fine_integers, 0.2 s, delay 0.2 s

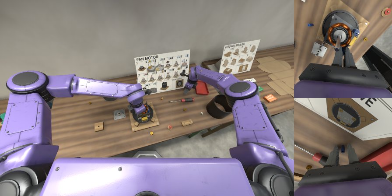R 630 -327 23, -1 -1 -100, 80 -60 0, 29. L 378 53 143, 0 -1 -100, -83 -56 0, 11. Base. Head 0 57. Camera 120 0 714, 54 0 -84, 0 -100 0
62954,-32680,2340,28072,14076,-197,2941,37842,5276,14316,27734,-14643,75,1082,0,0,0,17,10014

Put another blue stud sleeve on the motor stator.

62966,-32680,2323,28072,14077,-193,41,37799,5270,14279,27726,-14641,53,2582,15,0,3,20,9991
